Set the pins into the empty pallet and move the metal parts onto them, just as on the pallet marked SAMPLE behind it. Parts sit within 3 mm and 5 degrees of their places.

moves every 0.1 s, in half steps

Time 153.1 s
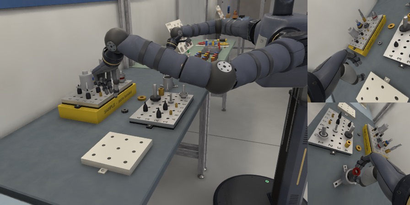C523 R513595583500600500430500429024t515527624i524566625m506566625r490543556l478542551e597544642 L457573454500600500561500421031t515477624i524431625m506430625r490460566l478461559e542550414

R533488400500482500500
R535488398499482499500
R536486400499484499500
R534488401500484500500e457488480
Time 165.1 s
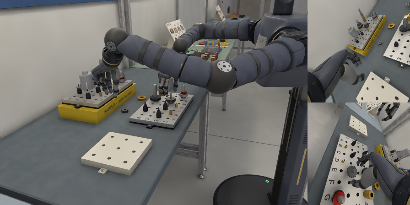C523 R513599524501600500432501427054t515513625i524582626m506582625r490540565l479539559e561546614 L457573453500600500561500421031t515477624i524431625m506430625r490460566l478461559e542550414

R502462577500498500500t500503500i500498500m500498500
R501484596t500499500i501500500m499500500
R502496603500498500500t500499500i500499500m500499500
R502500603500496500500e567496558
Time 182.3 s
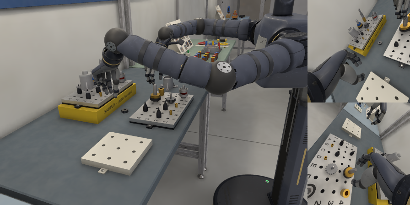C523 R499587532500600500439500421051t515514624i523580625m506581625r490540565l479539559e561538615 L457573453500600500561500421031t515477624i524431625m506430625r490460566l478461559e542550414

R565498581t500505500i500497500m500497500r500500499
R568516584t500501500i500499500m500499500r500500501
R568522581t500506500i500497500m500497500r500500499
R570524580t500498500i501500500m500499500r500500501
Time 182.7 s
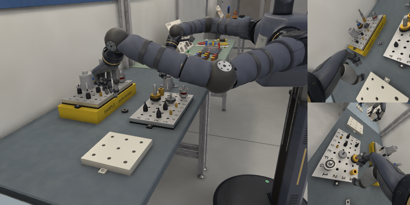C523 R513588550499600500439500421045t515518624i524578625m506578625r490540566l479539559e578540632 L457573454500600500561500421031t515477624i524431625m506430625r490460566l478461559e542550414

R568524581i500501500m500501500
R568524581i500501500m500501500
R570524583
R568524581
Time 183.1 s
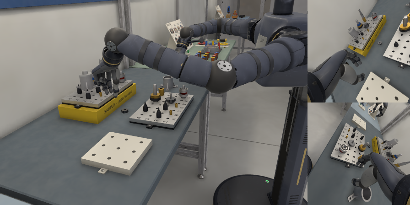C523 R528594568499600500439500421048t515515624i524578625m506579625r490540566l479539559e599543643 L457573454500600500561500421031t515477624i524431625m506430625r490460566l478461559e542550414

R568524581
R568522581
R568522581
R567522580e605500502
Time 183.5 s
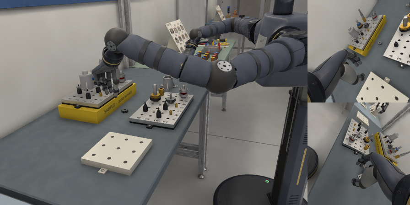C523 R544599587499600500439500421048t515515624i524578625m506579625r490540566l479539559e624543648 L457573454500600500561500421031t515477624i524431625m506430625r490460566l478461559e542550414

R567522580e602500496
R567522582e598500489 Le500502503
R567522582
R566524578
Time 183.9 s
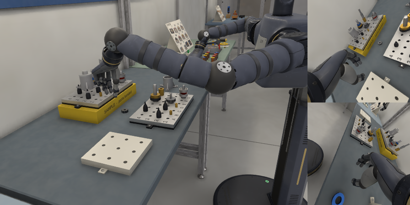C523 R558603605499600500439499421048t515515624i524578625m506579625r490540566l479539559e646543646 L457573454500600500561500421031t515477624i524431625m506430625r490460566l478461559e542550414

R566530575
R552530563
R533530543
R517524522
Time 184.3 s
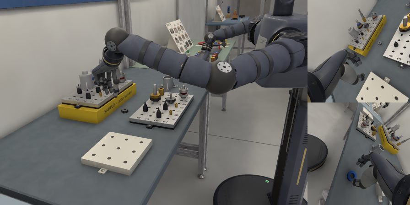C523 R569609617499600500439500421048t515515624i524578625m506579625r490540566l479539559e658542642 L458573454500600500561500421031t515477624i524431625m506430625r490460566l478461559e542550414

hold
hold
hold
hold
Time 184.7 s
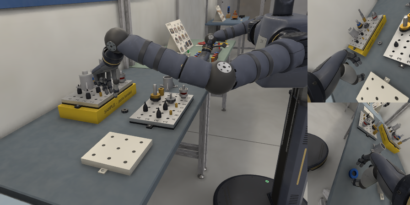C523 R571611619500600500439500421048t515515624i524578625m506579625r490540566l479539559e658542642 L457573454500600500561500421031t515477624i524431625m506430625r490460566l478461559e542550414

R500500500
R500508500
R500522503
R498528504t500502500
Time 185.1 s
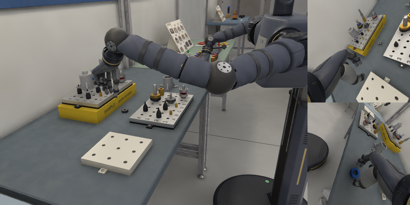C523 R570615620500600500439500421048t515515624i524578625m506579625r490540566l479539559e658542642 L457573454500600500561500421031t515477624i524431625m506430625r490460566l478461559e542550414

R500524503t500506500i500497500m500497500r500500499l500500499
R500518500t500501500i500499500m500499500r499500500l500500501
R500508500t500505500i500497500m500497500r500500499l501500500
Rt500509499i499495500m500496499r500500497l501500497
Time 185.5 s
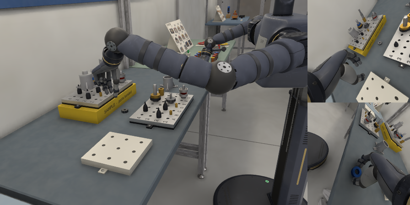C523 R570617620500600500439500421042t515519624i524576625m506576625r490540565l479539559e656542643 L457573454500600500561500421031t515477624i524431625m506430625r490460566l478461559e542550414

Rl501500497
Rt501508498i500496499m500496499r500500497
Rt500506499i500495499m500496500r500500497l500500498
Rl500500498
Rr500500497l500500498
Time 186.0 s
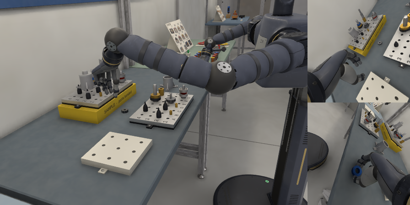C523 R570617620500600500439500421033t515525624i524573625m506572625r490540561l479539556e656542643 L457573454500600500561500421031t515477624i524431625m506430625r490460566l478461559e542550414

Rm500497499r500500497l500501498
Ri499495500m500496499l500501498
R496490496r500501498l500501498
R489476485
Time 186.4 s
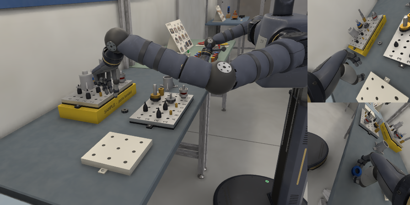C523 R570617619500600500439500421033t515524624i523572625m506572625r490540558l479540553e656542643 L457573454500600500561500421031t515477624i524431625m506430625r490460566l478461559e542550414

R469466463t501507498r499501498l500501499
R451464440
R438468426
R434472422t501507499i500496499r500502499l500501499
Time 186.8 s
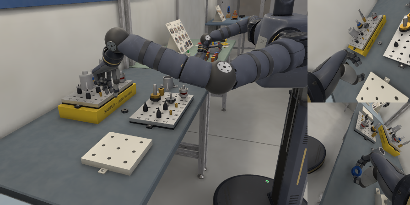C523 R562610610500600500439500421032t515524624i523572626m506571625r490541557l478541552e647542646 L458573454500600500561500421031t515477624i524431625m506430625r490460566l478461559e542550414

R433472420
R435472419
R435474419
R435476419
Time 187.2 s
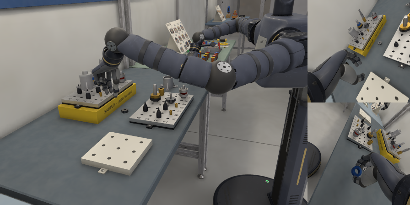C523 R548604592500600500439500421032t515524624i524572625m506571625r490543556l478542551e627544648 L457573454500600500561500421031t515477624i524431625m506430625r490460566l478461559e542550414

R433474420
R434474422e395494485
R434474422e395488477
R433474420e397490470
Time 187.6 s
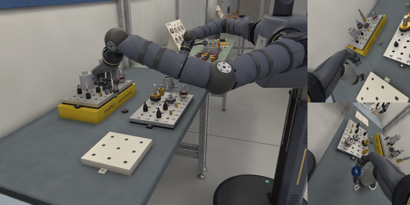C523 R531598572500600500439501421032t515524624i524572625m506571625r490543556l478542551e603543644 L457573454500600500561500421031t515477624i524431625m506430625r490460566l478461559e542551414

R435476419e399492460
R436474420e403490453
R436474420e410486449 Le500500500
R436474420e415482442
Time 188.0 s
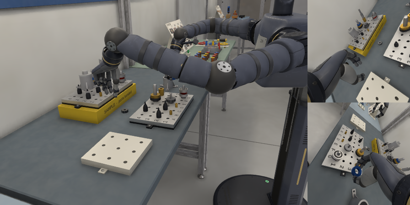C523 R516592554500600500439501421032t515524624i524572625m506571625r490543556l478542551e581540634 L457573454500600500561500421031t515477624i524431625m506430625r490460566l478461559e542550414

R434474422
R433474420
R437480422
R441486426
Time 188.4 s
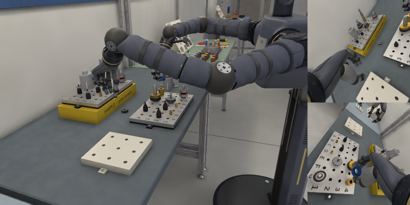C523 R503588538501600500439501421032t515524624i524572625m506571625r490543556l478542551e564538619 L457573454500600500561500421031t515477624i524431625m506430625r490460566l478461559e542551414

R456498445
R473508468
R486510488
hold
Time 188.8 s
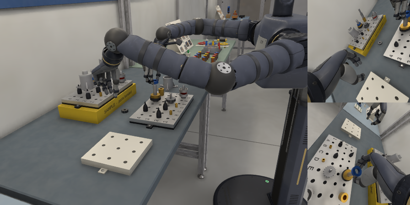C523 R495588527500600500439501421032t515524624i524572625m506571625r490543556l478542551e557539610 L457573454500600500561500421031t515477624i524431625m506430625r490460566l478461559e542551414

R501500501
hold
hold
hold
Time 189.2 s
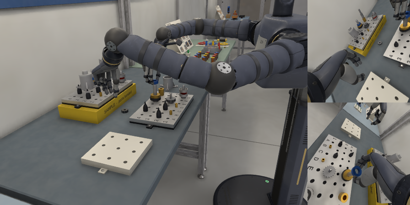C523 R495588528500600500439500421032t515524624i524572625m506571625r490543556l478542551e558539610 L457573454500600500561500421031t515477624i524431625m506430625r490460566l478461559e542551414

R503506503499500499500
R503512503e501498501
R503518503
R501520501
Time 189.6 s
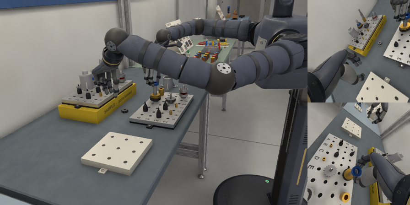C523 R495590528500600500439500421032t515524624i524572625m506571625r490543556l478542551e558539610 L457573454500600500561500421031t515477624i524431625m506430625r490460566l478461559e541551414

R500532500
R500540500
R500544500
R500542500t500505499i499497499m500498499
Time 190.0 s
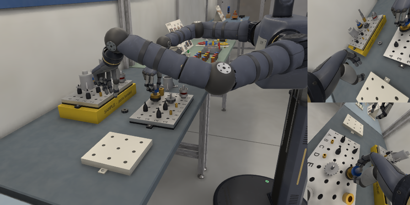C523 R495599528501600500439500421032t515524624i524572625m506571625r490543556l478542551e558543610 L457573454500600500561500421031t515477624i524431625m506430625r490460566l478461559e541551414

R501528501t500502500i500499500m500499500
R501514501t500499500i500501500m500501500
R500506500t500498500i500502500m500502500
Rt500497500i500503500m500504500
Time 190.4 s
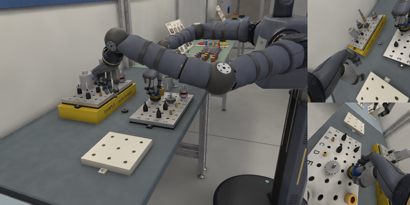C523 R495603528500600500439500421036t515522624i524574625m506573625r490543556l478542551e558546610 L457573454500600500561500421031t515477624i524431625m506430625r490460566l478461559e541551414

Rt500496500i500505500m500505500
Rt500495500i500503500r500498504l500498503
Ri500502500r500499504l501497505
R500496500t500497500r500498507l501497505
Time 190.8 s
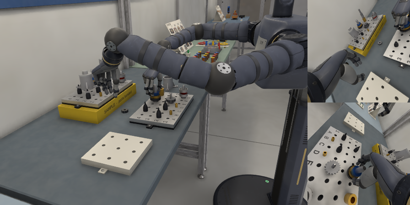C523 R495603528501600500439500421045t515517624i524577625m506577625r490541559l478540554e558546610 L457573454500600500561500421031t515477624i524431625m506430625r490460566l478461559e541551414

R500476500l501499504
R501454501t500495500i500504500m500504500r500500503l500500504
R504428507500504500500t500490500i500510500m500510500r500500502e505460509
R506416519500506500500r500500502e513454518
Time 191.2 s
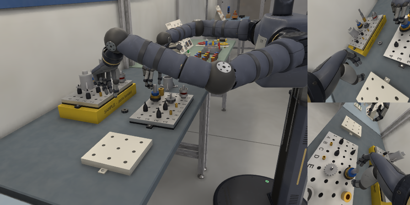C523 R495591529500600500438500422059t515510624i524584625m506584625r490541564l478539559e558541611 L457573454500600500561500421031t515477624i524431625m506430625r490460566l478461559e542550414

R516440553500510500500r500500502e532466541
R527480586500514500500e552488563
R531502602500516500500r500500501
R533516605500516497500
